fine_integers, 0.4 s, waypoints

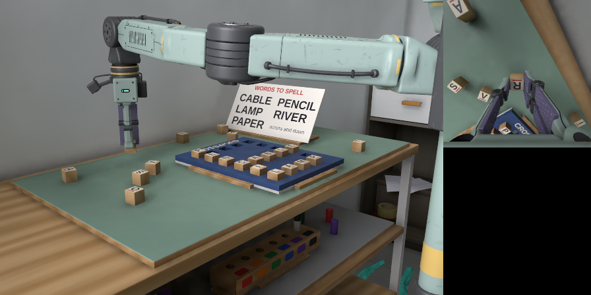R 741 440 74, 0 0 -100, 98 -21 0, 25. Base. Camera -298 618 335, 90 -36 -27, -37 -93 -1
74128,43998,7438,24393,19787,48,2489,0,0,0

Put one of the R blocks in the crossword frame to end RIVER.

70714,35476,9565,19033,24991,78,1608,43,33,-2
